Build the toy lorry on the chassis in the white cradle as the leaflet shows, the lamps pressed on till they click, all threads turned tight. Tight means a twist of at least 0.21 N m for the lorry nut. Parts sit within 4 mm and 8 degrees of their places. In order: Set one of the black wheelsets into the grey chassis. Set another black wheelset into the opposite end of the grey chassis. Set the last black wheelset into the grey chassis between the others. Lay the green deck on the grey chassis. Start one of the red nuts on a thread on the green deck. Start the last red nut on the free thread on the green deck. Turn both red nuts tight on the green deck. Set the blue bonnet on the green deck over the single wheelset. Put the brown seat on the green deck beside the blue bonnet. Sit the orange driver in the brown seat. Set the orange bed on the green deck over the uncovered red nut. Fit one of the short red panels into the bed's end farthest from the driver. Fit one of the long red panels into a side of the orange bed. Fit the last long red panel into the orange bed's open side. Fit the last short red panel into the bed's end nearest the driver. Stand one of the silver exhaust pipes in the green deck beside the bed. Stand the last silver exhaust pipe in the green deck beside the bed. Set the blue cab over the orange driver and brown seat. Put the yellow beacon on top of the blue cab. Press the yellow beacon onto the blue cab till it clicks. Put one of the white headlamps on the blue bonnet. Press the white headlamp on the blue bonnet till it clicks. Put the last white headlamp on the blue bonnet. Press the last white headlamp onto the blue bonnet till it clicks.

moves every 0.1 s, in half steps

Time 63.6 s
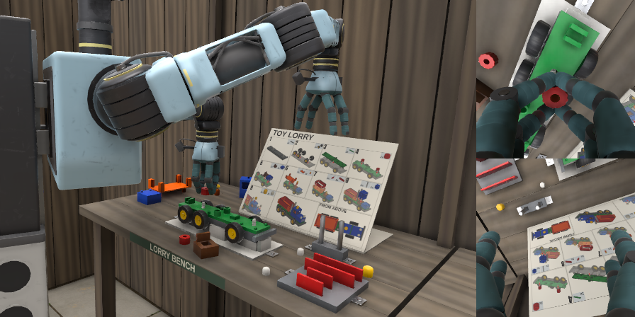C510 R555519485500600500451500587112t519434631i519566631m481566631r481434631e524476415 L483568506501600500525499597000t519505631i519494631m481493631r481505631e429520559

hold
hold
hold
hold
hold
L498502500498500500500
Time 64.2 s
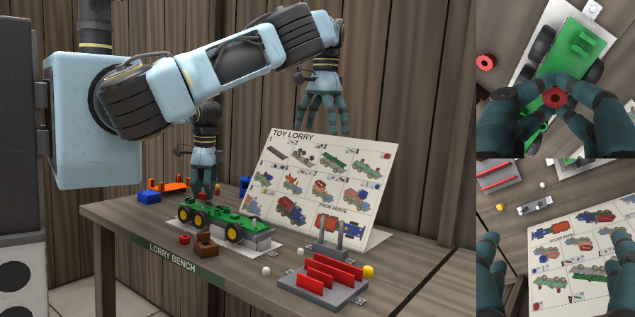C510 R555519485500600500451500587112t519434631i519566631m481566631r481434631e524476415 L482570506500600500521500598000t519505631i519494631m481493631r481505631e428521559

L500506500498500502500
L500510500
L500512498
L498512498
L498510498
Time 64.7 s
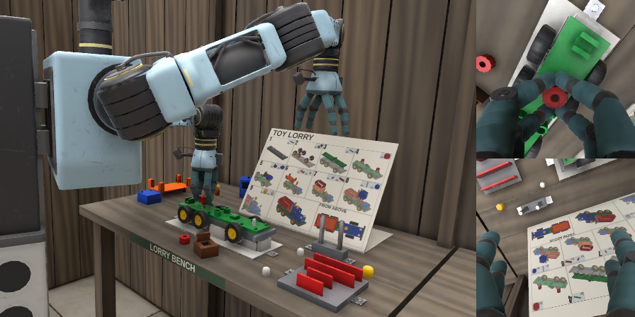C510 R555519485500600500451500587112t519434631i519566631m481566631r481434631e524476415 L482572506499600499521501598000t519505631i519494631m481493631r481505631e428522559

L498510498
L498510498
L498508498
hold
hold
R473510487500482500500t500506500i500494500m500494500r500506500
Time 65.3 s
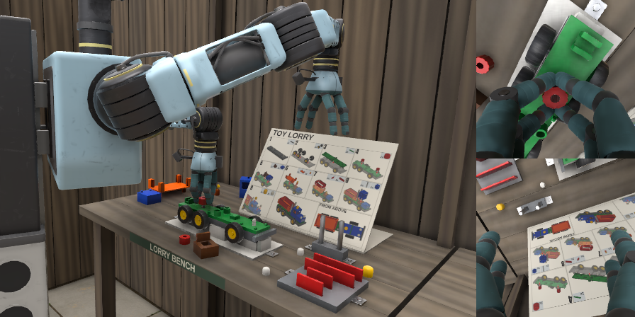C510 R555519485500600500451500587112t519434631i519566631m481566631r481434631e524476415 L482574506500600499521501598000t519505631i519494631m481493631r481505631e427522559

R445522475500462500500t500512500i500488500m500488500r500512500
R409536456500436500500t500512500
R382546445500418500500t500511500i500489500m500489500r500511500
R363554436500406502500t500511500i500489500m500489500r500511500
R355558433500398502500t500511500i500489500m500489500r500511500
